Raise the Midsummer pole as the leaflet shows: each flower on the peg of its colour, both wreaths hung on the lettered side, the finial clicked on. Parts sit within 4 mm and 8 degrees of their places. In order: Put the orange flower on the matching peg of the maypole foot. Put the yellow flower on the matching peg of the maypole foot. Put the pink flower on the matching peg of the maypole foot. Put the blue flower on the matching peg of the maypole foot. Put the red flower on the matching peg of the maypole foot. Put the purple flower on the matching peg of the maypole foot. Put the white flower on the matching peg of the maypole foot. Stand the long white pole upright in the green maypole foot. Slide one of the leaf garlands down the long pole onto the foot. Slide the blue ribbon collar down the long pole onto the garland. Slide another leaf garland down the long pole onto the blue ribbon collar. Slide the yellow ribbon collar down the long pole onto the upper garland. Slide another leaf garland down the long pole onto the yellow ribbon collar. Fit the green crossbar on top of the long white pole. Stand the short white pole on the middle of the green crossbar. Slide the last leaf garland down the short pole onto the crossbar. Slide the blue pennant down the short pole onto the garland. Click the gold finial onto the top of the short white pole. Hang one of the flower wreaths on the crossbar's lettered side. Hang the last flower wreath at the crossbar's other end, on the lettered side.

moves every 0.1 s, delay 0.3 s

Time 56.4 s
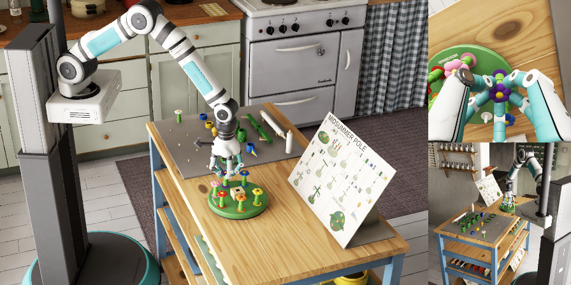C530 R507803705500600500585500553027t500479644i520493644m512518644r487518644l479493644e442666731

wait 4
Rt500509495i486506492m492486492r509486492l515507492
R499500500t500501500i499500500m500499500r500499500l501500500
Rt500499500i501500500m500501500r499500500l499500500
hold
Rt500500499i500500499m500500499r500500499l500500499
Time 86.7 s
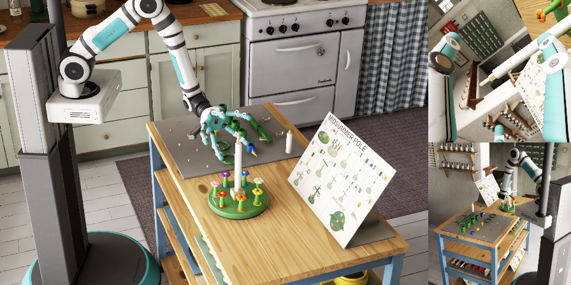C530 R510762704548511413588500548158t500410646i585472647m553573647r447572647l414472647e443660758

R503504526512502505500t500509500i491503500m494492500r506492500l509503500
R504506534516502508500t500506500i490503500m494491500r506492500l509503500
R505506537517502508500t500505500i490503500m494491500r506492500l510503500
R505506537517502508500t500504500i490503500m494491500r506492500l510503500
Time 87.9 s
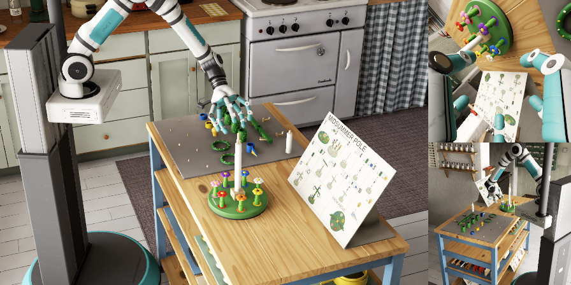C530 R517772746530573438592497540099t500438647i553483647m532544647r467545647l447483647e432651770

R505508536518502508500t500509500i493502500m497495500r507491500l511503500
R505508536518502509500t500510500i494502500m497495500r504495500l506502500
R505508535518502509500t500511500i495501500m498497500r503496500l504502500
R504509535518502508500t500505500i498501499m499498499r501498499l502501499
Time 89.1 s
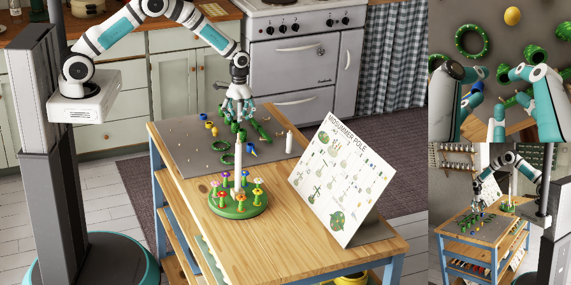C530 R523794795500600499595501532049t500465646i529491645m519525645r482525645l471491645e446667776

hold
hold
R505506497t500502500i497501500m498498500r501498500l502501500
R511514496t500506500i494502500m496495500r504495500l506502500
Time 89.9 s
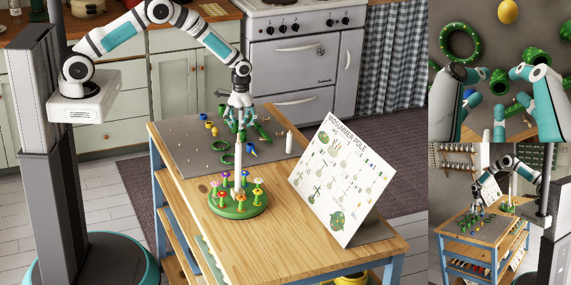C530 R526803795499600500595501532049t500467647i531490647m519527647r481526647l468490647e450674776

R499508499i496501499m498497499r502497499l503501499
R499502499t500506498i490503496m494492496r506492496l508503496
Rt500511495i485505492m491487492r510487492l514505492
Rt500512494i483506491m490486491r511485491l516505491
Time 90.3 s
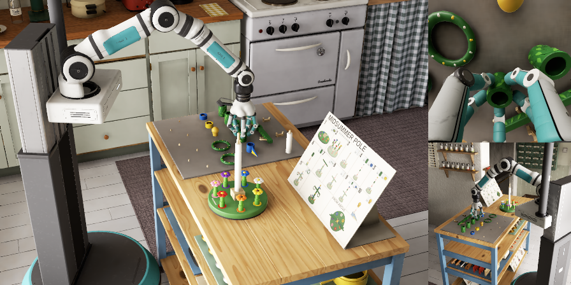C530 R527810795500600500595500532034t500475647i523492647m515520647r485520647l477492647e453680776

Ri485505492m491487492r510487492l515505493
Rr509486492
Rt500511494i485506491m491487492l515505492
R499497499
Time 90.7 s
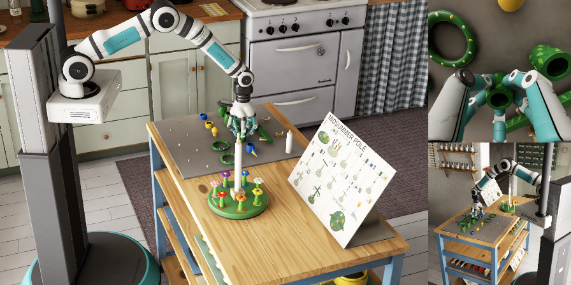C530 R527811795500600500595500532030t500477646i520493646m513518646r487519646l479493645e453680776

R499488499
R499476499
R498462496
R497453492t500512494i484505492m491486492r509485491
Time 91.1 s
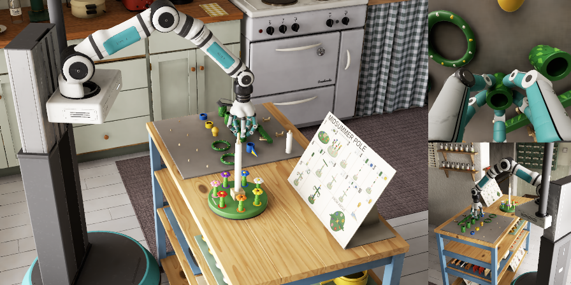C530 R527809795500600500595500532030t500477646i520493646m513518646r487519646l479493645e452679776

R495452481
R493457469
R492464460
R491468457
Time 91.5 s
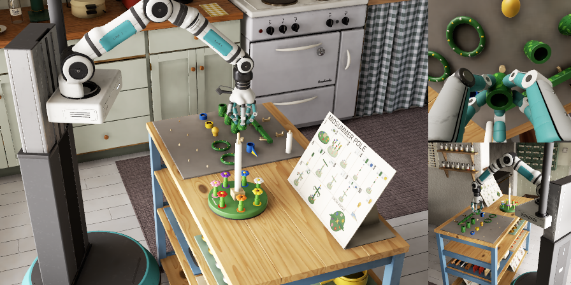C530 R526790791500600500595500532030t500477646i520493646m513518646r487519646l479493645e446666773

R491470455
R490470455
R490470455
R490470455
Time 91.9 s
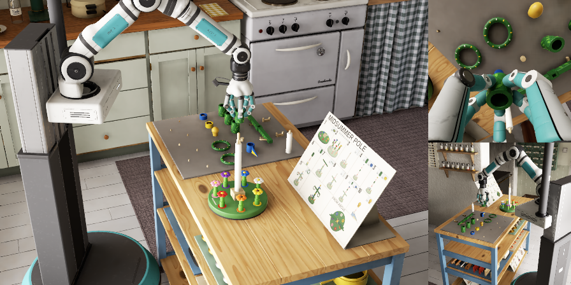C530 R522776773500600500595500532030t500477646i520493646m513518646r487519646l479493645e438655764

R491470455
R490470455
R490470455
R491470454
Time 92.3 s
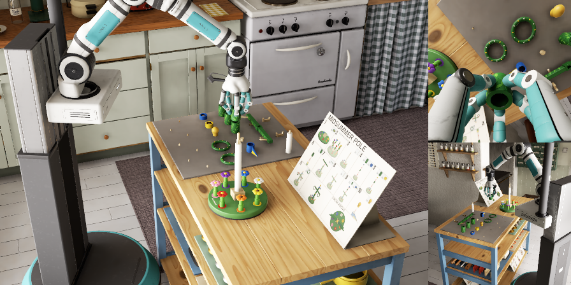C530 R517763753500600500595500532030t500477646i520493646m513518646r487519646l479493645e430648755

R491470454
R491470455
R493472454
R496477451i485506491r508484491l516504492
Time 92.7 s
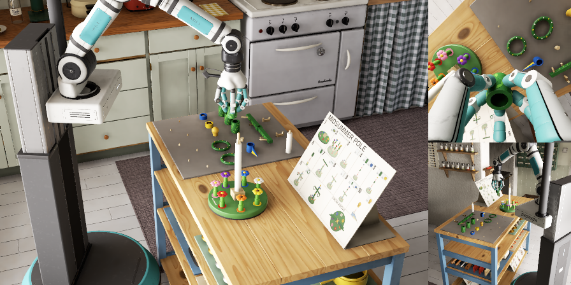C530 R513750733500600500595500532030t500477646i520493646m513518646r487519646l479493645e422643749

R502483449
R508490448
R513497450
R514501454
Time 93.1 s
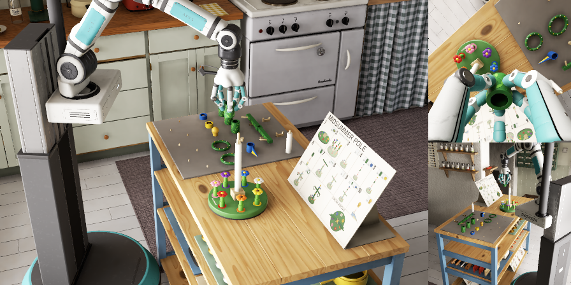C530 R511739712500600500595500532030t500477646i520493646m513518646r486518646l479493646e420643742

R511502464
R507501476
R503500489
hold
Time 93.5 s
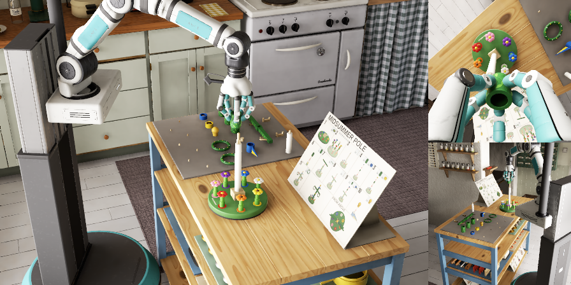C530 R516739692499600500595500532030t500477646i520493646m513518646r486518646l479493646e427650733

hold
hold
Ri485505492m493486493l516505492
hold
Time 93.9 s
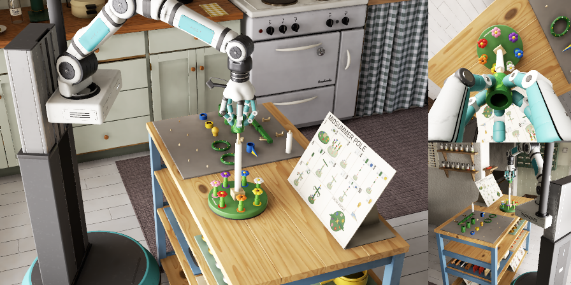C530 R517740689500600500595500532030t500477646i520493646m513518646r486518646l479493646e428652731

R499499501
hold
hold
hold
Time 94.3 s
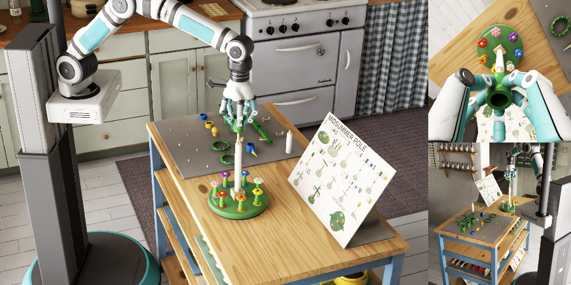C530 R517740689500600500595500532030t500477646i520493646m513518646r486518646l479493646e428652732

R498510500t500510495i487504494m494488494r508487493l513505493
R498521500t500509496i489503495m495490495r506488494l511504494
R499526500t500508496i490503495m496491496r506489495l510504495
R499525500i491503495m496492496r505490495l509503495
R499522500t500507497i491503496m497492497l509503496
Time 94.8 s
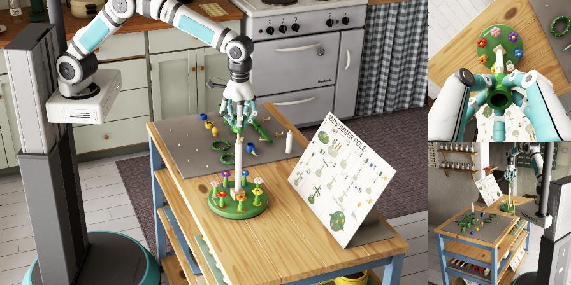C530 R517743689499600500595501532030t500477646i521493646m513518646r486518646l479493646e429652731

R499518500i492503496m497493497r504491496
R499522500l508503497
R499526500
R498521500502500495500r503491496
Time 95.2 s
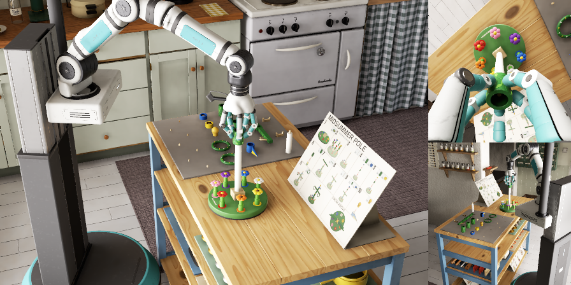C530 R517754689500600500595500532030t500476646i521493646m514518646r486518646l478493646e432655730

R497513499504500489500t500507497i493503497m497494497
R496508499505500485500
R496507499506500483500
R497508499507500482500m497493497
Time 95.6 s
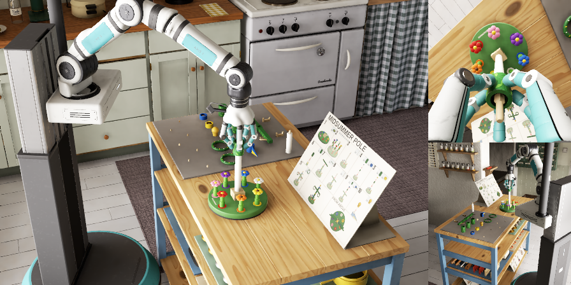C530 R518764689505600502595495532031t500476646i521493646m514518646r486519646l478493646e431655728

R497508499507500481500
R497509499507500481500
R497509499507500482500i491501496m497490495r505492495l505504497
R497510500506500483500
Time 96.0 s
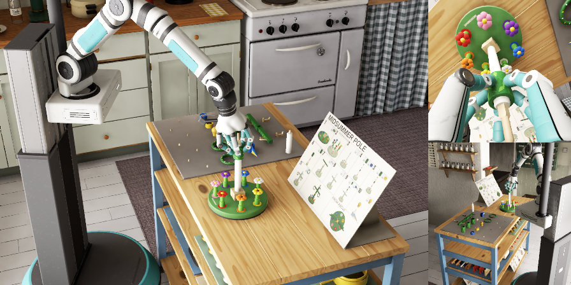C530 R517767689530595510590468530032t500477646i522494646m514521647r485518647l479493646e425651726

R498513500505500485500i490500496m497488494r506492495
R499521500504500490500
R500530501t500504499m491491495r509490494
R501534501
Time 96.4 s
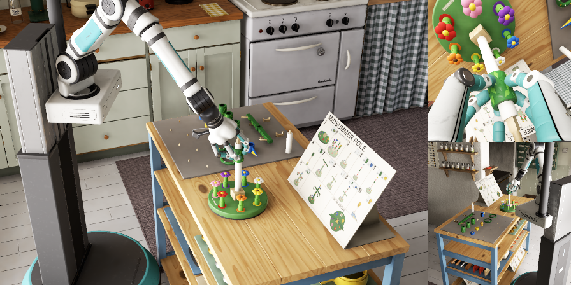C530 R516771689553583517579444526034t500478645i523495646m517521648r484520647l480494645e422651722

R501534501t500503499m488493495l504502498
R501534502
R500532501i491499496m488494495r510491494l504502499
R500527501
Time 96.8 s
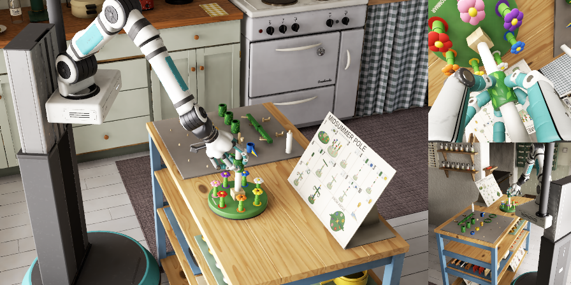C530 R516784688557580519576440525034t500478645i522494646m519519647r483521648l480494645e428659717

R501521501m488494495r512492494
R501513501
Rm487495494
hold
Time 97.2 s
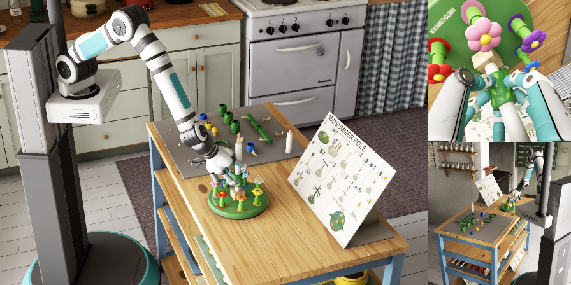C530 R516798688557580519576440525034t500478645i522494646m518519647r483521648l479494645e432667713

hold
R501499502t500502500i494499498m492494497r509493496l503502499
Rt500501500i498500499m497498499r503498498l501501499
Rt500499500i501500500m500501500r500500499l499500500
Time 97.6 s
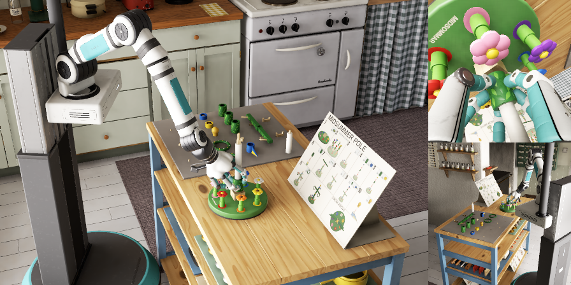C530 R516800688557580519576440525034t500478645i522494646m517520647r484521648l479493646e433668713

R502500501r500501500
Rt500499500i501499500m500501500r500501500l499500500
R501498501t500499500l499500500
R500492501t500497500i503499500m501502499r498502499l497499500
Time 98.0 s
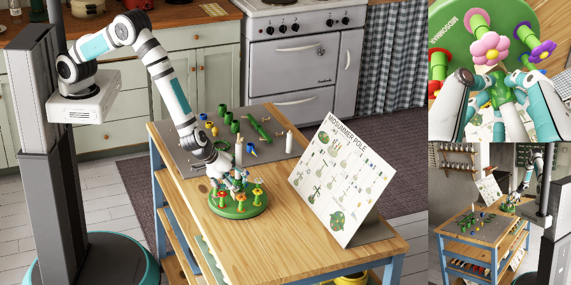C530 R516800688557580519576440525037t500477645i523494646m519520648r483522648l478493646e433668713

R500486501t500492500i508497500m503506499r496505499l492497500
R496482500t500487501i510496500m504509499r495508499l489496501
R489481497t500488501i510496500l489496501
R479483493t500494501m501505500
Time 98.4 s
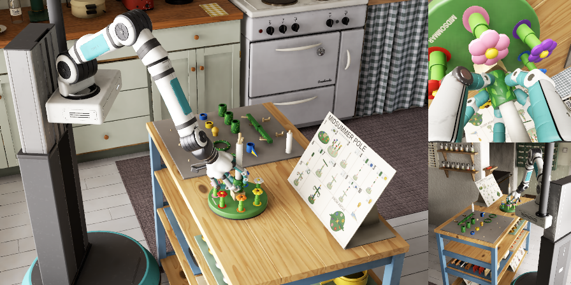C530 R517799688558579519575439525041t500473645i525493646m520522647r482524648l476492646e432666713

R471485491
R467485495501499502500
R468485504502499506500r501500500
R477486521504497511500i500499500
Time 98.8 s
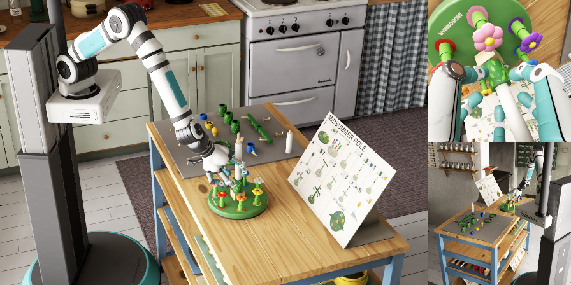C530 R510791686558579519575439525060t500461646i535489646m523530647r477531647l465488647e426659714

R487488538506496515500
R493490546507496517500
R494490548507496517500
R493491550505496515500
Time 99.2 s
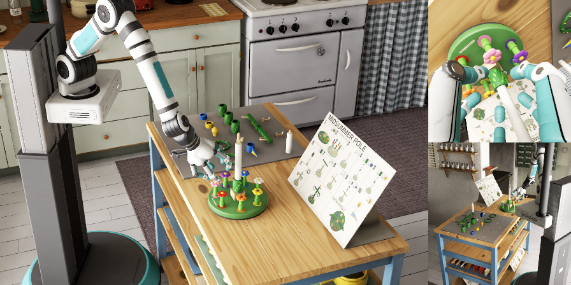C530 R498786692548584525581447525060t500462646i536489646m522531647r478531647l464488647e421652719

R492493553503496513500
R493497554501498510500
R493500554499499507500
R493502554497499505500
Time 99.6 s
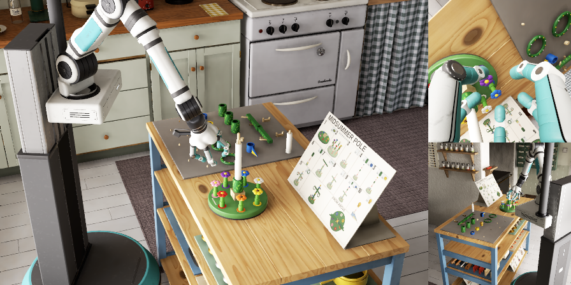C530 R496782714526590534590464525060t500462646i536488646m522531647r478531647l464488647e423648729

R493502553496499503500
R492503553496500502500
R493503553495500502500
R493503553495500502500
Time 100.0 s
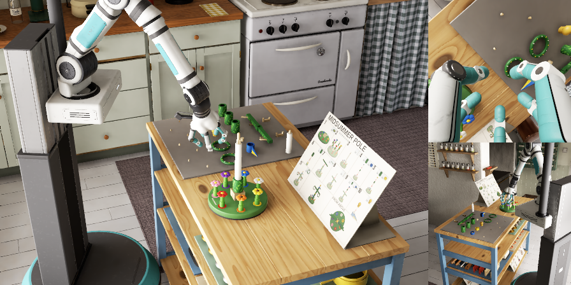C530 R493783738516593532593475527060t500462646i536488646m522531647r478531647l464488647e423645741

R493503553496500502500
R492503552496500503500
R492503552495500503500
R493503552495499502500
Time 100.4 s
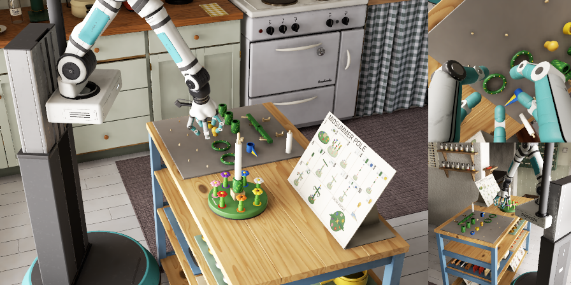C530 R491785762513596525594480529060t500462646i536488646m522531647r478531647l464488647e422643754

R493503553496500502500
R493503552496500502500
R493503552496500502500
R492503552496500502500
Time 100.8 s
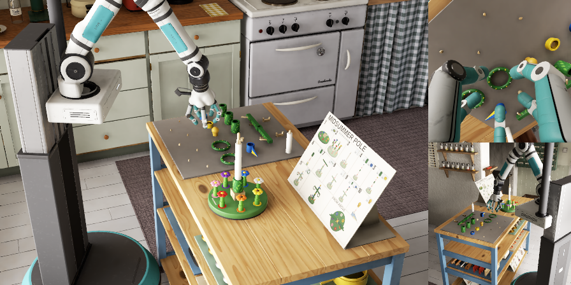C530 R489787786509598517594486531060t500462646i536488646m522531647r478531647l464488647e423644767

R493503552495500502500
R493503552495500503500
R493503552496500503500
R493506552496500502500
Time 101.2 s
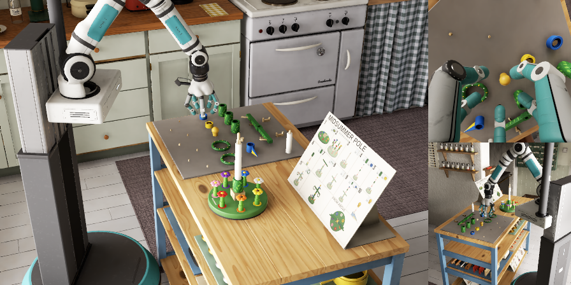C530 R487788809505599510595492531060t500462646i536488646m522531647r478531647l464488647e424647780

R492511550496500502500
R492521542
R492529532499500500500
R493527520
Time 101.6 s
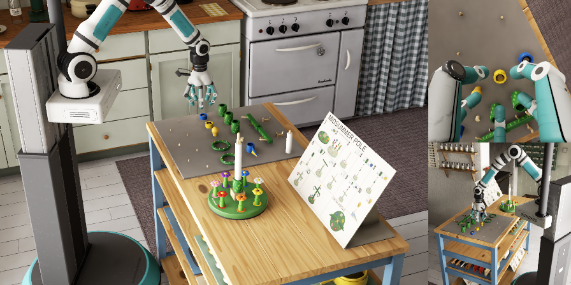C530 R485791833501600502595498532060t500462646i536488646m522531647r478531647l464488647e427655794

R495520511
R497510504501500500500
hold
hold
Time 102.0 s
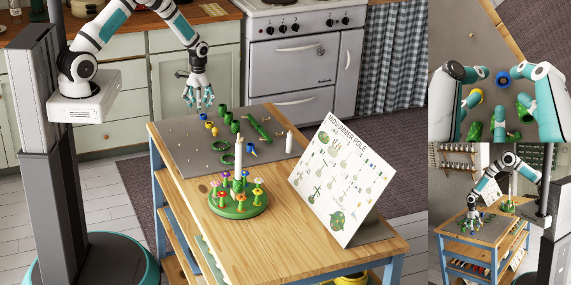C530 R482803846500600499595500532060t500462646i536488646m522531647r478531647l464488647e430665803

hold
hold
hold
R500498498
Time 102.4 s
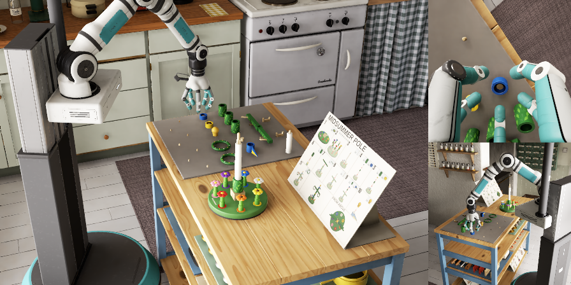C530 R482805846500600500595500532060t500462646i536488646m522531647r478531647l464488647e430665803

hold
R499499498
hold
hold
R503504498t500503500i497501500m498497500r502496500l504501500
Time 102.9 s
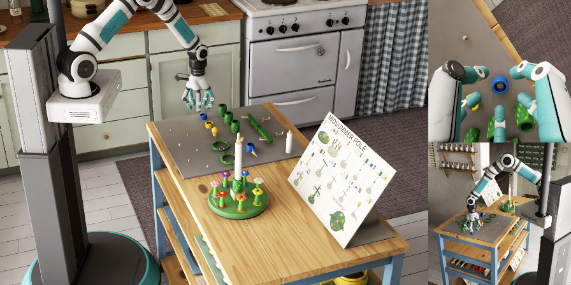C530 R482805846500600500595500532060t500462646i536488646m522531647r478531647l464488647e430665803

R508511497t500507500i494502500m496494500r504493500l507502500
R510518497t500510500i491503500m494492500r506491500l510503500
R509521497t500511500i490504500m493491500r507491500l511504500
R505518498t500510500i490503500m497495500r504495500l505502500
R501513499t500505500i495502500m497495499r504495499l505502499
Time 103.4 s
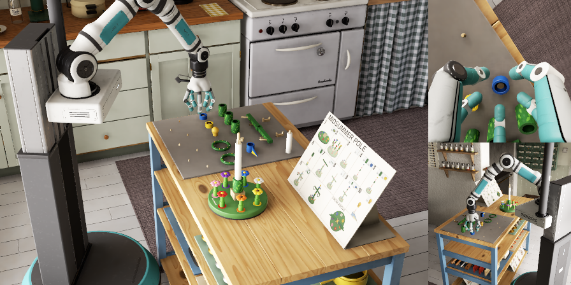C530 R485808845500600500595500532051t500466646i532489646m520527647r480527647l468489647e433669804

R499506499t500501500i499500500m499498499r501498499l502501499
R499501499t500504498i494502497m495493497r505493497l508503497
Rt500509496i488504494m491488494r509488494l514505494
Rt500513494i483506491m488485491r512484490l518506491
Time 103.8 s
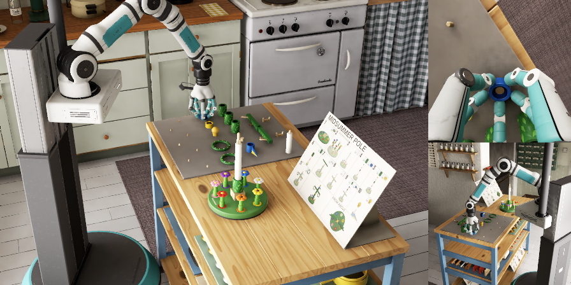C530 R487816845500600500595500532033t500477647i523493647m515520647r486520647l476492647e436674805

hold
Rt500511494i485505492r510486491l515505492
Rt500510495i486504493m490488492r510487492l514504493
R499497499i487504493r509488492l513504493
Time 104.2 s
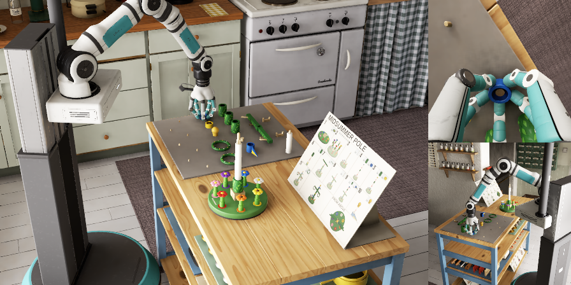C530 R487816845500600500595500532028t500478646i521493646m514518646r487517646l480493645e436674805

R499488499
R499477499t500509495
R500464496m490489493
R501455491
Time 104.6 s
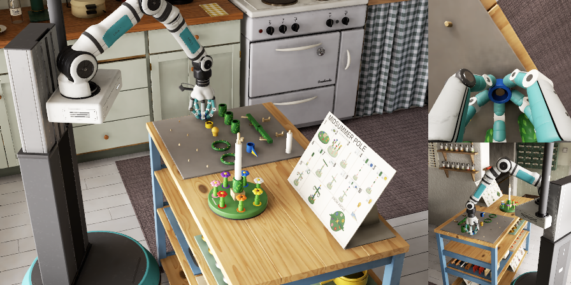C530 R487814845500600500595500532028t500478646i521493645m514518646r487517646l480493645e435673804

R503456479t500511495i486504493m490488492r510488492l514505493
R506463466i485504492m489487491r511487491l515505492
R508471457
R508477453
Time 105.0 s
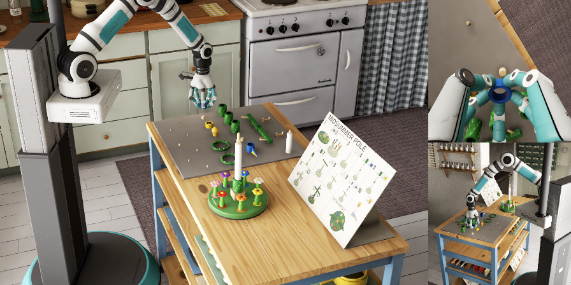C530 R488797840500600500595500532028t500478646i521493645m514518646r487517646l480493645e430661798

R508479451
R509479451
R509479451
R509480451i486504493m490488492r510488492l515504492
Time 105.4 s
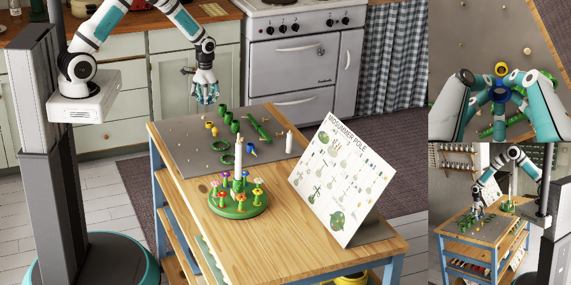C530 R491786820500600500595500532028t500478646i521493645m514517646r487517646l480493645e427651785

R509480452
R508479451
R509479451
R509480451
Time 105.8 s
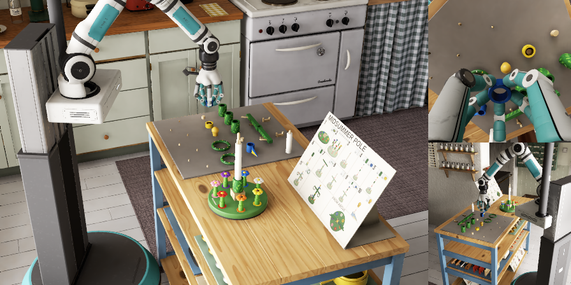C530 R495777798500600500595500532028t500478646i521493645m514517646r487517646l480493645e424645774

R508480451
R508479451
R509479452
R509479452
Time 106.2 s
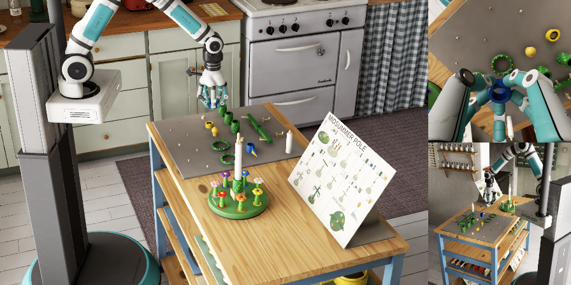C530 R498768777500600500595500532028t500478646i521493645m514517646r487517646l480493645e420641764

R509479451
R509480451
R509480451
R509480451
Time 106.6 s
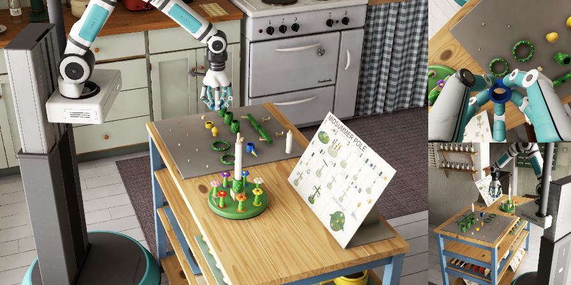C530 R502759755500600500595500532028t500478646i521493645m514517646r487517646l480493645e417640756

R509479451
R509480451
R510483451
R511486450
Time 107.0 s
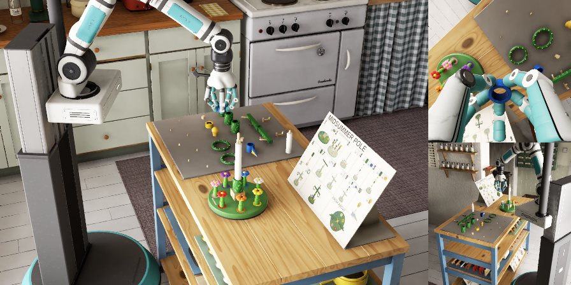C530 R506750733500600500595500532028t500478646i521493645m514517646r487517646l480493645e417640749

R513490449
R514495449
R515499452
R515501456
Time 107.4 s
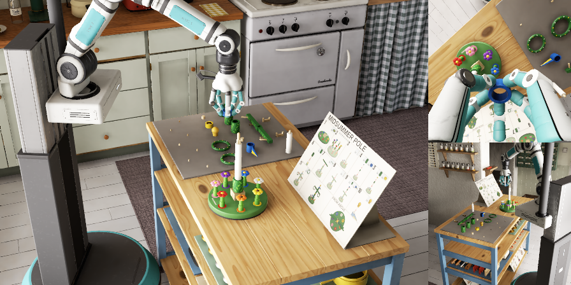C530 R510744711500600500595500532028t500478646i521493645m514517646r487517646l480493645e421643741

R511502465
R507501477
R503500489
hold
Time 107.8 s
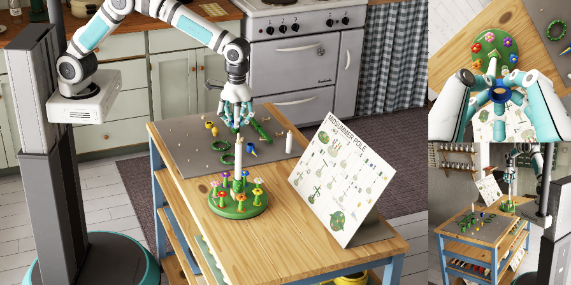C530 R516745691499600500595500532028t500478646i521493645m514517646r487517646l480493645e428651732

hold
hold
hold
hold
